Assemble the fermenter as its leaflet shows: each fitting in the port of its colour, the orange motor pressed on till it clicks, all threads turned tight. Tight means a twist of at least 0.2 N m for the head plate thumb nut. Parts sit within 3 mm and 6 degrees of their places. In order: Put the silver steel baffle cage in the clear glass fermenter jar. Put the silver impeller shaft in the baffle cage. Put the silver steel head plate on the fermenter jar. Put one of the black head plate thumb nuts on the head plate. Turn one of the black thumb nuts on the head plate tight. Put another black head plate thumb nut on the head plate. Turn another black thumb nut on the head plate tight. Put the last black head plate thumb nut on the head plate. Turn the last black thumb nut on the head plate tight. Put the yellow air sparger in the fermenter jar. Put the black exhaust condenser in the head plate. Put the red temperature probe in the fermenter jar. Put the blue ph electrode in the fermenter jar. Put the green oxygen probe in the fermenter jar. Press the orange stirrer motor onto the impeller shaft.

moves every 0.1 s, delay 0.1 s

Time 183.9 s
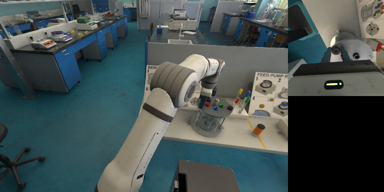C537 R581625388500600498522502598031e519546321 E420537

R500500500500443501500
R500500500500443501500
R500500500500443500500
R500500500500443500500
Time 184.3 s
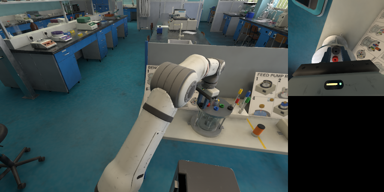C537 R581625388500600498443502582031e519546321 E420537

R500499500500443500500
R500499500500443500500
R500500500500443500500
R500500500500443500500
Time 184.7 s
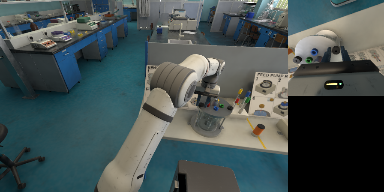C537 R581625388501600498401501514031e519546321 E420537

R500500500500444500500
R499500500500444500500
R499500500500443500500
R500500500500443500500
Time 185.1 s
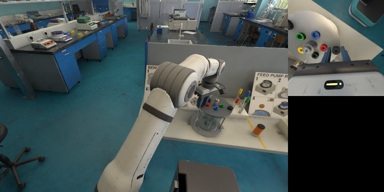C537 R581625388500600499422500437031e519546321 E420537

R500500500500443500500
R500500500500443500500
R500499500500443500500
R500499500500443500500
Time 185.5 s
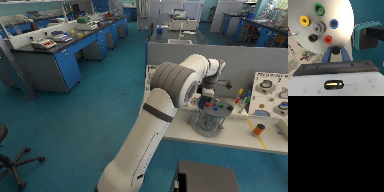C537 R581625388500600499493499400031e520546321 E420537

R500500500500445500500
R500500500500462500500
R500500500500483500500
hold
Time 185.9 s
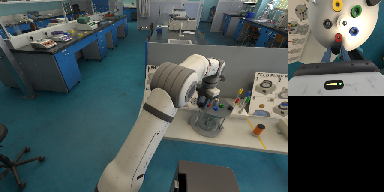C537 R581625388500600499555499416031e520547321 E420537

R499500500500500500482
hold
hold
hold
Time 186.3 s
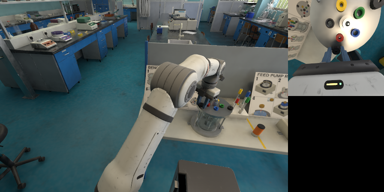C537 R581625388500600499555499417024e520546321 E420537

R500499501500502500500
R500499501500518500500
R500499501500539499500
R500499501500552499500
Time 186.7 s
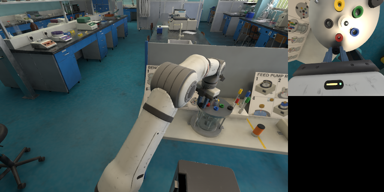C537 R581625388500600498540499409023e520546321 E420537

R500499501501556499500
R500499500500557499500
R500499500500556499500
R500499500500556499500
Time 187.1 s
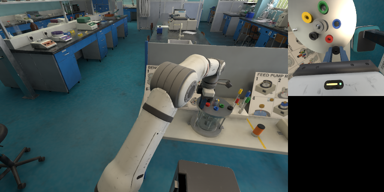C537 R581625388500600499462499407023e519546321 E420537

R500499500500556499500
R500499500500556499500
R500499500500555499500
R500499500500555499500
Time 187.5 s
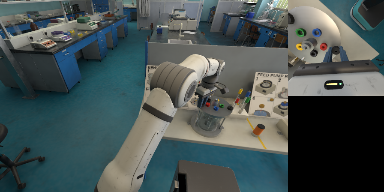C537 R581625388501600498407500463023e519546321 E420537

R500499500500556499500
R500499500500556499500
R500499500500556499500
R500499500500556499500
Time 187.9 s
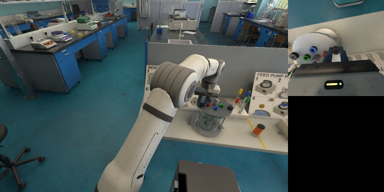C537 R581625388500600498409501541023e519546321 E420537

R500499500500556499500
R500499500500555499500
R499499500500555499500
R499499500500556499500
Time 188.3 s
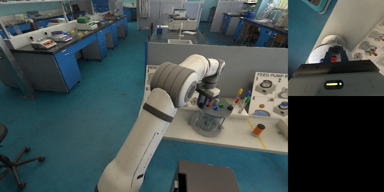C537 R581625388500600498466502594023e520547321 E420537

R499499500500556499500
R499499500500556500500
R499499500500556500500
R499499500500556500500
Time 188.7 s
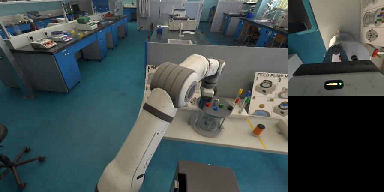C537 R581625388500600498545502589023e520547321 E420537

R499499500500555500500
R499499500500555500500
R499499500500554500500
R499499501500538500500
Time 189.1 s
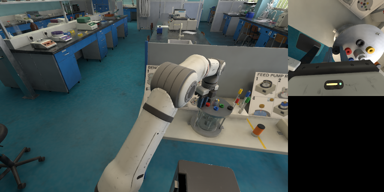C537 R581625388500600499595501530023e520546321 E420537

R500499501500517500500
hold
hold
R500499501500499500510
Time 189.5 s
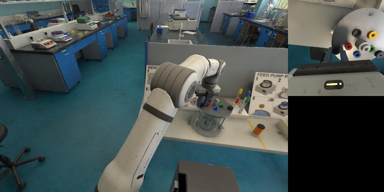C537 R581625388500600499600500506023e520547321 E420537

R500499501500499500508
hold
hold
R500500499500498500500
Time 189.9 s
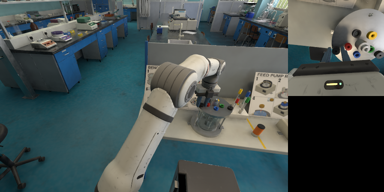C537 R581625388500600499600500506031e520547321 E420537

R499500499500482500500
R500499500500461500500
R500499500500448500500
R500500500500445500500
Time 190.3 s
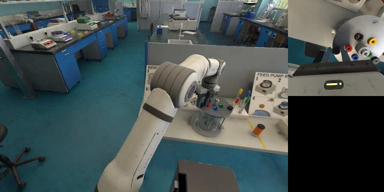C537 R581625388500600498591501542031e520547321 E420537

R500500500500444500500
R500500500500444500500
R500500500500444500500
R499500500500445500500
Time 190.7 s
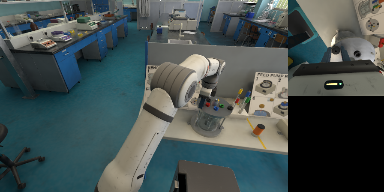C537 R581625388500600498533502594031e520546321 E420537

R499499500500445500500
R500499500500444500500
R500500500500444500500
R500500500500444500500
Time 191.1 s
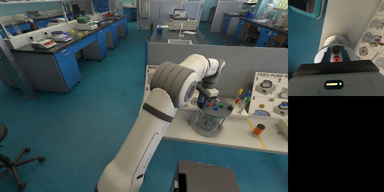C537 R581625388500600499454501589031e520546321 E420537

R500500500500444500500
R500500500500445500500
R500500500500445500500
R499500500500444500500
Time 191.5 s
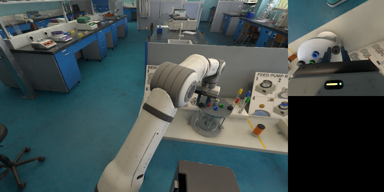C537 R581625388500600499404500529031e520546321 E420537

R500499500500444500500
R500499500500445500500
R500500500500445500500
R500500500500444500500
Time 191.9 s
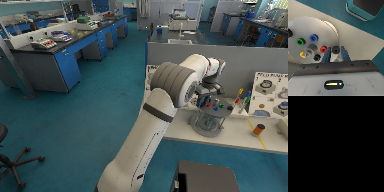C537 R581625388500600499413499451031e520546321 E420537

R500500500500444500500
R500500500500444500500
R499500500500444500500
R499500500500445500500
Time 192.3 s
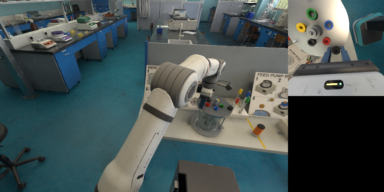C537 R581625388500600498475498403031e520547321 E420537

R500500500500445500500
R500499500501446500500
R500499500501462500500
R500500500500484500500
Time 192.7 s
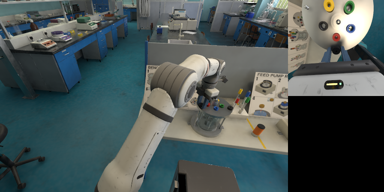C537 R580625388500600499550499413031e520546321 E420537

R500500500
R500500500500500500483
hold
hold
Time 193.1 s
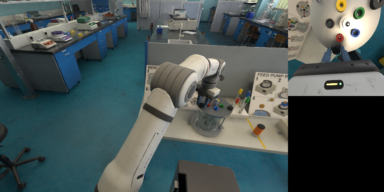C537 R581625388500600498555499417029e520546321 E420537

hold
R500500500500502500500
R500500500500519500500
R500500500500540500500
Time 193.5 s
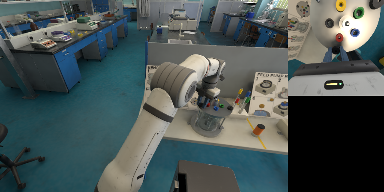C537 R581625388500600499552499415024e520546321 E420537

R500500500500553500500
R500500500500556500500
R500500500500557500500
R500500500500557500500
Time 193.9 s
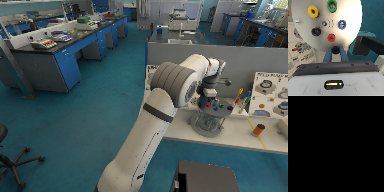C537 R581625388500600499480499402024e520546321 E420537

R500500500500557500500
R500500500500557500500
R500500500500557500500
R500500500500557500500
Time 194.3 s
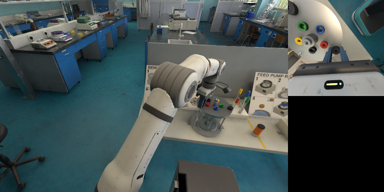C537 R581625388500600499415500448024e520546321 E420537

R500500500500557500500
R500500500500557501500
R500499500500557500500
R500499500500557500500
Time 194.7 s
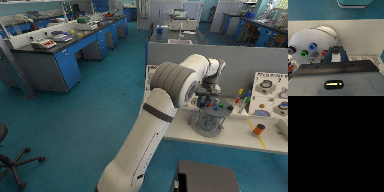C537 R581625388500600499404501527024e520546321 E420537

R499499500500557500500
R499499500500557500500
R499499500500557500500
R499499500500557500500
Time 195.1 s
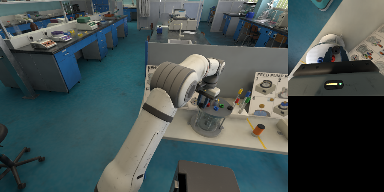C537 R581625388500600499455501589024e519546321 E420537

R499499500500557500500
R499499500500556500500
R499499500500556500500
R499499500500557500500
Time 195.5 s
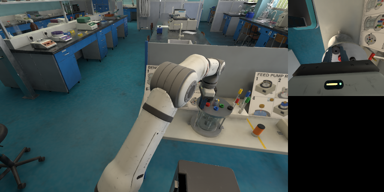C537 R581625388500600498534501594024e519546321 E420537

R499499500500557500500
R499499500500557500500
R499499500500557500500
R499499500500557500500
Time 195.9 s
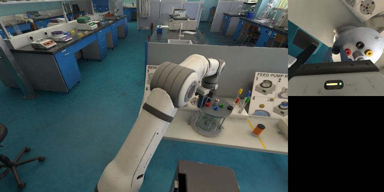C537 R581625388500600498592501539024e519546321 E420537

R499499501500557500500
R499499501500556500500
R500499501500539500500
hold
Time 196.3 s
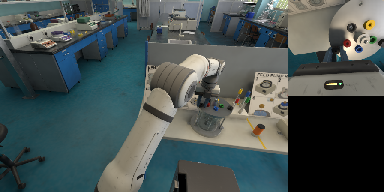C537 R581625388500600498592499462024e520546321 E420537

R500499500500503500500
hold
R500499500500500500510
R500499500500500500507
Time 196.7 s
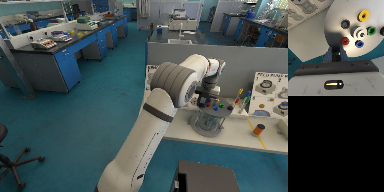C537 R581625388500600498589499455024e520546321 E420537

hold
hold
R500500500500498500500
R499500500500481500500
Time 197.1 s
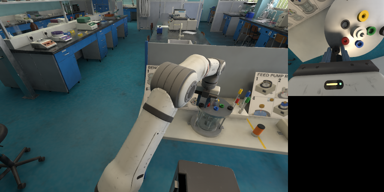C537 R581625388500600498590499456031e520546321 E420537

R499500500500460500500
R500500500500447500500
R500500500500444501500
R500500500500443501500
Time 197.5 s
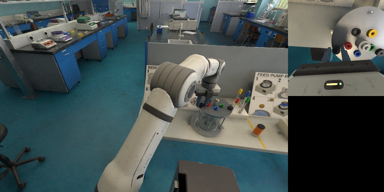C537 R581625388500600498598501522031e520547321 E420537

R500500500500443500500
R500499500500443500500
R500499500500443500500
R500500500500443500500
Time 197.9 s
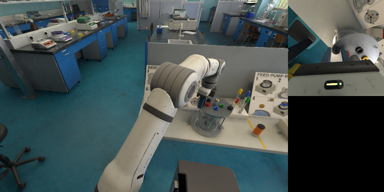C537 R581625388500600498550502586031e520547321 E420537

R500500500500443500500
R500500500500443500500
R500500500500443501500
R500500500500444501500
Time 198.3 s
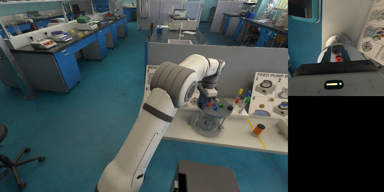C537 R581625388500600498470502596031e520547321 E420537

R500499500500444500500
R499499500500443500500
R499500500500443500500
R500500500500443500500
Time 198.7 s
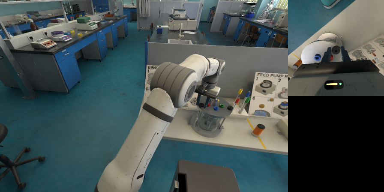C537 R581625388500600498410501544031e520546321 E420537

R500500500500443500500
R500499500500443500500
R500500500500443500500
R500500500500444500500
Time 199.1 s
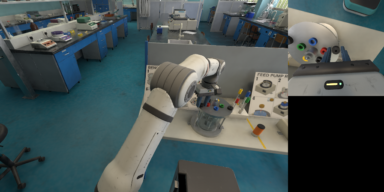C537 R581625388500600498407500464031e520546321 E420537

R500500500500444500500
R500500500500443500500
R500500500500443500500
R499500500500443501500
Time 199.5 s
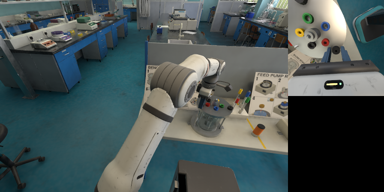C537 R581625388500600498463499407031e520546321 E420537

R499499500500443501500
R500500500500443500500
R500500500501445500500
R500500500501462500500
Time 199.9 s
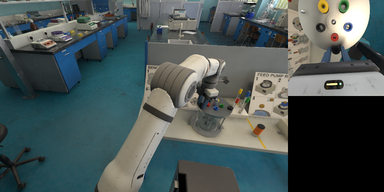C537 R581625388500600498542499409031e520547321 E420537

R500499500500484500500
hold
R500500501500500500483
R500500500
